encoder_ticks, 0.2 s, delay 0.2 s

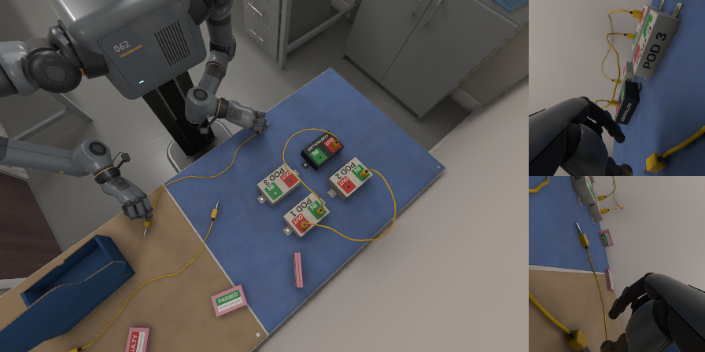R joints 18 111 -86 141 -58 -57 102, 379 -317 68, 56 -40 -73, 80 51 33, 16, tips 17 24 123, 25 69 125, 6 44 75, -13 40 66. L joints -19 12 -54 122 -76 -101 42, 336 175 64, 6 68 -73, -91 -27 -32, 16, tips 16 -24 123, 26 -69 125, 6 -44 75, -13 -40 66. Torso joints 623. Base. Camera 714 -88 800, -27 20 -94, 61 80 -1
2252,3309,1073,3648,1383,1402,3204,16,17,24,123,25,69,125,6,44,75,-13,40,66,1834,2188,1433,3440,1186,894,2522,16,16,-24,123,26,-69,125,6,-44,75,-13,-40,66,623,0,0,2048

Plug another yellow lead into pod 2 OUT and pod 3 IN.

2241,3281,1066,3634,1380,1376,3167,16,17,24,123,25,68,124,6,44,75,-13,40,67,1833,2194,1430,3423,1184,897,2527,16,16,-24,123,26,-69,125,6,-44,75,-13,-40,66,623,0,0,2048
